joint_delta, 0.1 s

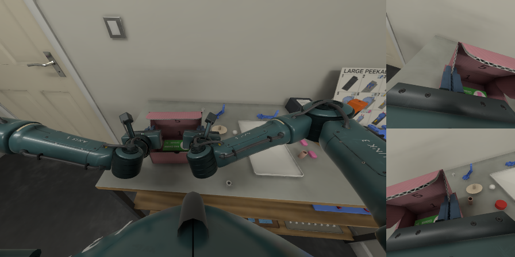R joints 84 18 -105 123 12 -104 110, 470 -30 148, 92 -4 -38, -6 -100 -4, 2. L joints 91 45 -116 137 5 -90 111, 471 158 148, 93 4 -38, 6 -100 3, 2. Torso joints 332. Base. Head 0 43. Camera 112 0 485, 73 0 -68, 0 -100 0

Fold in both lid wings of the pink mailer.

R474474428492384455545498 L451479438490351449554498 T499 B500500500 E501500
